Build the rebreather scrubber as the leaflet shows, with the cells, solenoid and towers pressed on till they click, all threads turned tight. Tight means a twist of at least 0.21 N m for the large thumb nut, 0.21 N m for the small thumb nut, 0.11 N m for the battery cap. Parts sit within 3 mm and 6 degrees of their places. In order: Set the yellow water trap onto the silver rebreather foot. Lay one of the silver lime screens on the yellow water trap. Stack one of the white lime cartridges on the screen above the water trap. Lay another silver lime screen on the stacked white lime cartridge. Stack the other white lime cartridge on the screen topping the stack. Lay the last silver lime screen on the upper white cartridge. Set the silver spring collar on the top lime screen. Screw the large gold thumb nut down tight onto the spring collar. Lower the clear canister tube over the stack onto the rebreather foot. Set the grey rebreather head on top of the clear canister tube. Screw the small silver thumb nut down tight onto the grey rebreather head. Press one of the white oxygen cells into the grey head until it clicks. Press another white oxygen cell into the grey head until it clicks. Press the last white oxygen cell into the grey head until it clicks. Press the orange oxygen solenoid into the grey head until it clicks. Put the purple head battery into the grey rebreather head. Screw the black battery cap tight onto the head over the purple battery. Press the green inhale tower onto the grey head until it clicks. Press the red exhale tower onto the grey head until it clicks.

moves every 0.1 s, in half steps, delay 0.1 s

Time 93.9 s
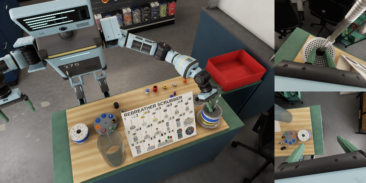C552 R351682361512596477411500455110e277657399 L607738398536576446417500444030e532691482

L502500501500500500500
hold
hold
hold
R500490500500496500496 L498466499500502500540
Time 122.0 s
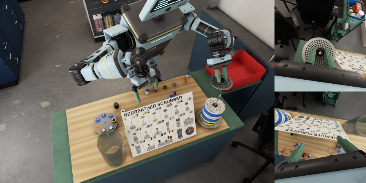C552 R505682385517596479424499434110e425657404 L606682402520577440406499467027e633679489

L507510462
L504514486
L500512496
L500506500
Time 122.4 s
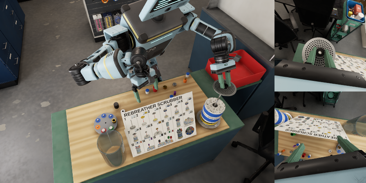C552 R505682386517596479425499434110e425657404 L607684396520577439406498467027e631679487

hold
hold
hold
L500524500
L499546502
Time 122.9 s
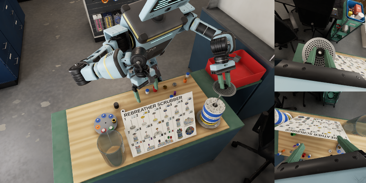C552 R505682386517596479425499434110e425657404 L607685397520577439406498467027e631679487

L499560502499500497500
L500562500
L502566501500500500500
L502564501
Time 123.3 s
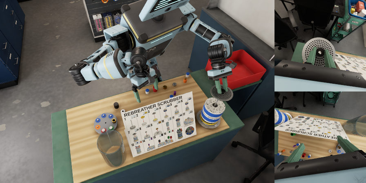C552 R505682386517596479425499434110e425657404 L607696397521577439406500467027e632687489

L500552500e503522514
L500538500
L499528502
L499524502
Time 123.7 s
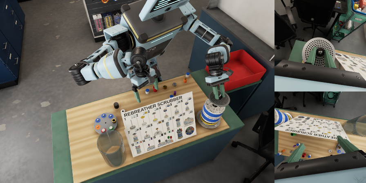C552 R505682386517596479425499434110e425657404 L607708397521577439406499467027e632692492

L500518500
L500514500
L500506500
hold
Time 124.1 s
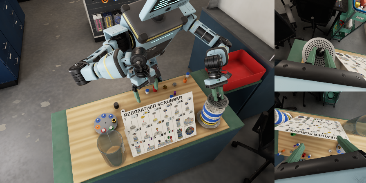C552 R505682386517596479425499434110e425657404 L607713397521577439406499467027e632695493

hold
L500536500
L500570500
L500562500
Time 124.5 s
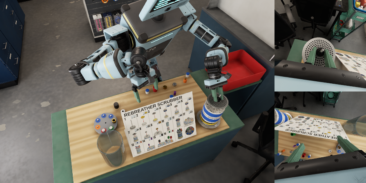C552 R505682386517596479425499434110e425657404 L607715397521577439406499467027e632696494

L500532500499500502500
L499512502
hold
hold
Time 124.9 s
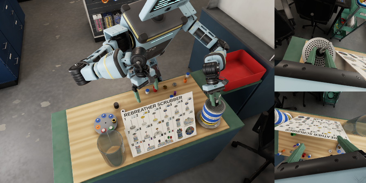C552 R505682386517596479425499434110e425657404 L607725397520577439406499467027e631701496

hold
L500502500500500500519
L500500500
hold
L501500498
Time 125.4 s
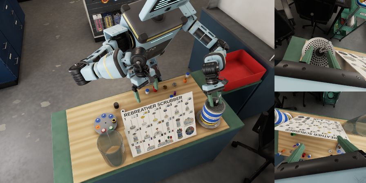C552 R505682386517596479425499434110e425657404 L607725397520577439406499467046e631701496

hold
hold
hold
L497478517500500500503
L489456536
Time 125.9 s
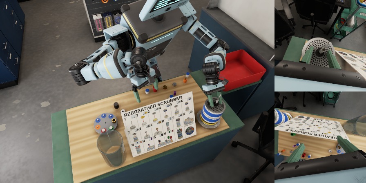C552 R505682385517596480425499434110e425657404 L607723398520577439406499467049e631701496

L477440563e525476516
L462436583504502500500
L441430579514510504500
L422432560526522507500
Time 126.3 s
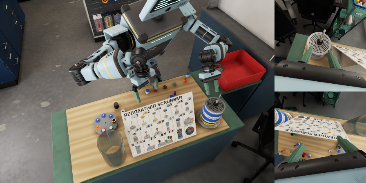C552 R505682386517596479425499434110e425657404 L600711412519578441405499468049e635697499

L404444525540532508500e471426434
L394454495550540508500e456384416
L399464477552542504500e438378414
L410472467549540500500e416394419
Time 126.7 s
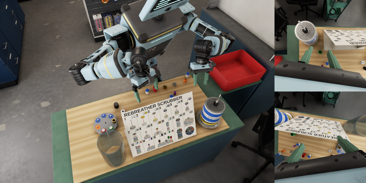C552 R505682386517596479425499434110e425657404 L579699415502593464400499493049e630681486

L419474463543534499500e404410430
L425476465537528497500e395424441
L438482471527522495500e405448456
L456486477517514496500e424468471
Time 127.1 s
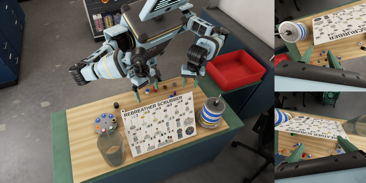C552 R505682385517596479424499434110e425657404 L562694407498600495402499518049e610661471

R502500501 L476492485508508498500e455478486
hold
L501498498
hold
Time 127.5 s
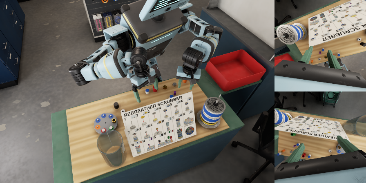C552 R506682386517596479425499434110e425657404 L557692405499600501403499523049e599655467

L500500500
hold
B499499498
B496496490
B490491476
B483486461
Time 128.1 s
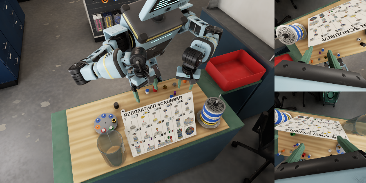C552 R504682386517596479424499435110e423657405 L555692404499600500403499524049e597655466

B477482448
B472479438
B470477432
B468476429
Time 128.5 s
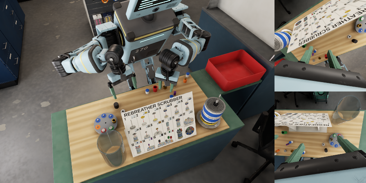C552 R466682394513596477414499450110e385657431 L520692403499600501409499541049e569655455

B469477430
B471478435
B474480442
B479484452
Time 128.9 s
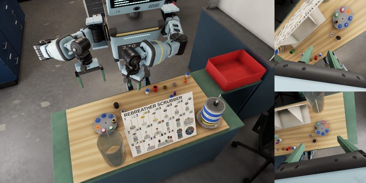C552 R424682412508596474405499469110e354657464 L479692410499600501419499559049e539655451

B485488465
B492493480
hold
hold
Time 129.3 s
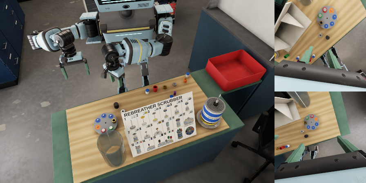C552 R407682423506596474403500477110e345657477 L462692416500600501425499566049e528655451

hold
hold
hold
hold
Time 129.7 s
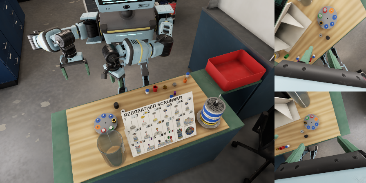C552 R408682423505596474403499477110e346657477 L463692416499600501424499566049e529655451

hold
L500530500
L500564502
L502592500
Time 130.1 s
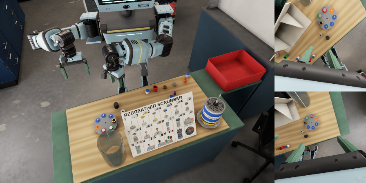C552 R408682423505596474403499477110e345657477 L463697416499600501424499565049e530660450

L502608500
L500616502e510558497
L500616502
L502616502
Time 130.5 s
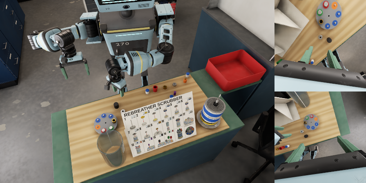C552 R408682423505596474403499477110e345657477 L463720416500600501424499565049e532673449

L500616502
L500618500
L500614502e493554511
L500594502e493542511
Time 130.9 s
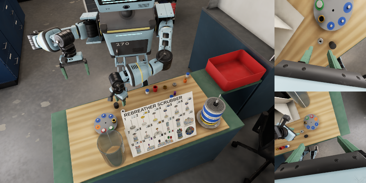C552 R408682423505596474403499477110e345657477 L463743416500600501424499565049e531684451

L500570500e493534510
L502544500e496522506
L500522500
L500508498
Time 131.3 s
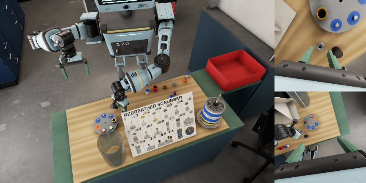C552 R408682423505596474403499477110e345657477 L463760416500600501424499565049e530691453

L500504500
hold
hold
hold
L500526500
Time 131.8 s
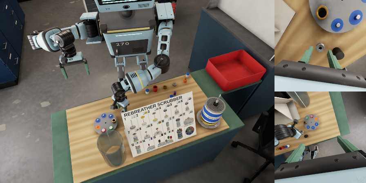C552 R408682423505596474403499477110e345657477 L463761416500600501424499565049e529692453

L500548500500500502500
L500540502
L500516500
L500504500
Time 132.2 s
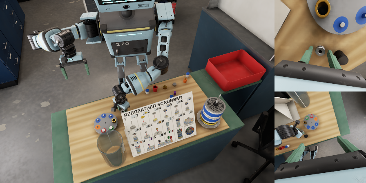C552 R408682423505596474403499477110e345657477 L463768416499600501424499565049e528696454

hold
hold
L502500500500500500476
hold
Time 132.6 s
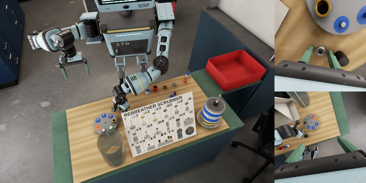C552 R408682423505596474403499477110e345657477 L463768417499600501424499565045e528696454

L500500500
hold
hold
L500500500500500500492
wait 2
L500468500
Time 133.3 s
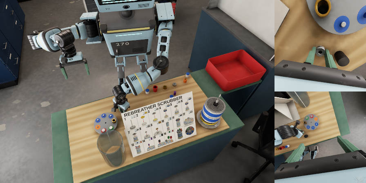C552 R408682423505596474403499477110e345657477 L463769416499600501424499565030e528696454

L500434500500498500500
L504406498500494500500e519450483
L510388499502490500500e525440482
L520382498502488500500e531438484
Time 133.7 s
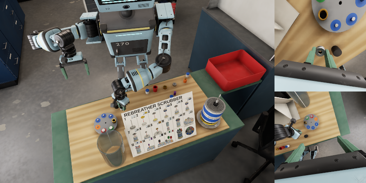C552 R408682423505596474403499477110e345657477 L464749416498600500422498562030e533686451

L528384498500486498500e535442489
L539388495500484500500e541442491
L551394492502484500500
L565400491502482500500
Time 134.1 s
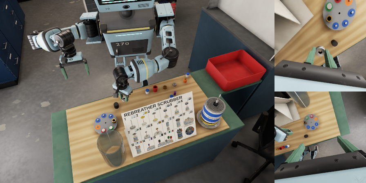C552 R408682423506596474403499477110e345657477 L473724415498600501415498553030e542674449

L577410490500482500500
L587420489500482498500
L595428487500482498500e575462514
L603440486500482500500e579466518
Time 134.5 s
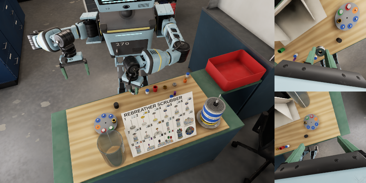C552 R408682423506596474403499477110e345657477 L491706413499600500409499540030e557665451

L608450484502484500500
L612460485502484500500e576474528
L614468485500484498500e576466534
L616474485500484498500e573472538
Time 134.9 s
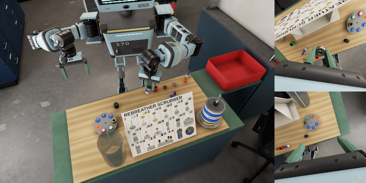C552 R408682423506596474403499477110e345657477 L516697410498600500404498529030e575659457

L618482485500486500500
L618486483500488500500
L620488481500490500500
L618490483
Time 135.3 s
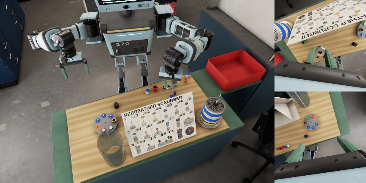C552 R408682423506596474403499477110e345657477 L542693407498600500402498520030e588658465

L620490485e542496531
L620490483e536494531
L620490483e528494524
L620492483e522496522
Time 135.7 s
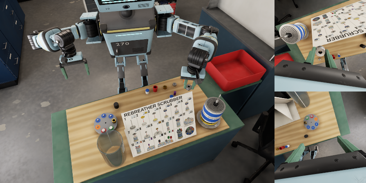C552 R408682423505596474403499477110e345657477 L568691403498600500402498519030e596657472

L618494485e515498513
L618490483e507494509
L616490485e502488500
L595490487
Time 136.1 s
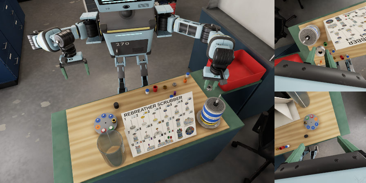C552 R408682423505596474403499477110e345657477 L594689400497600500402497519030e598656474

L571494489
L545498491
L523498494
L508498497
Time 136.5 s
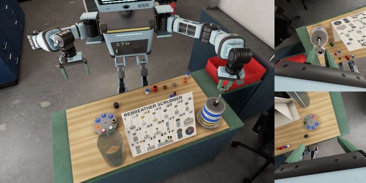C552 R408682423505596474403499477110e345657477 L605689399498600499402498519030e596655472

L504498498
hold
hold
hold
L498520502
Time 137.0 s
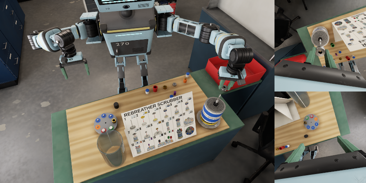C552 R408682423505596474403499477110e345657477 L606689398498600499402498519030e596655472

L498540502502500500500
L502554500
L500558500
L500560500
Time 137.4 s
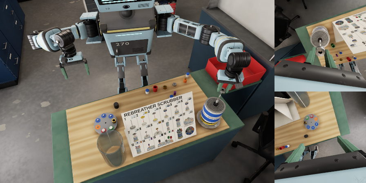C552 R408682423505596474403499477110e345657477 L606696398498600500402498519030e597658473

L500554500
L500544500e507516509
L500534500e506508504
L500526500
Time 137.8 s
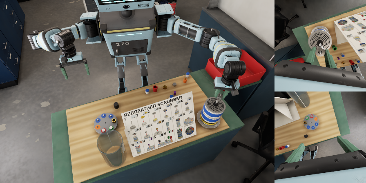C552 R408682423505596474403499477110e345657477 L606708398498600500402498519030e600664474

L500522502
L500516500
L500512500
L500506500
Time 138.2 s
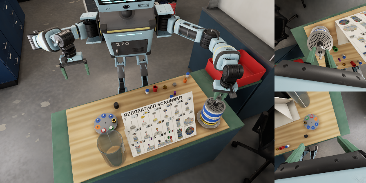C552 R408682423505596474403499477110e345657477 L606712399498600500402498519030e600666475

hold
hold
L500516500
L500530500
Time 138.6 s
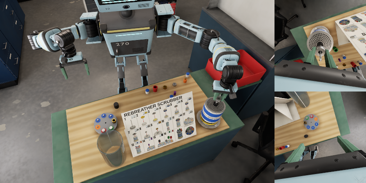C552 R408682423505596474403499477110e345657477 L606714398498600500402498519030e600667475

L502532500
L502524500
L500516502
L500514502
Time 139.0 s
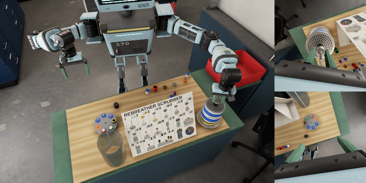C552 R408682423505596474403499477110e345657477 L606720398498600500402498519030e601669475

hold
hold
hold
L502500502500498500518
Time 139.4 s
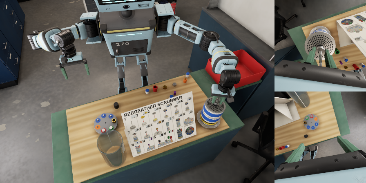C552 R408682423505596474403499477110e345657477 L606721398498600500402498519030e601670475

L502498502
hold
hold
L498500498
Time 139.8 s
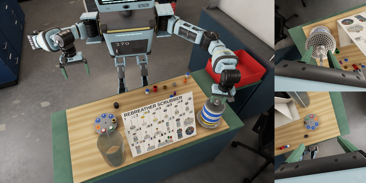C552 R408682423505596474403499477110e345657477 L606721399498600500402498518048e601670475

hold
hold
hold
L502470502
L499444508
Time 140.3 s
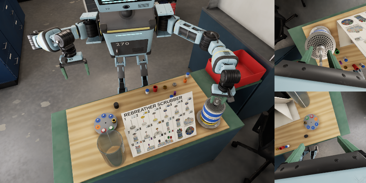C552 R408682423505596474403499477110e345657477 L606721399498600500402498518048e601670475

L491454537
L483482569e553496562
L464506579e555502572
L434526575
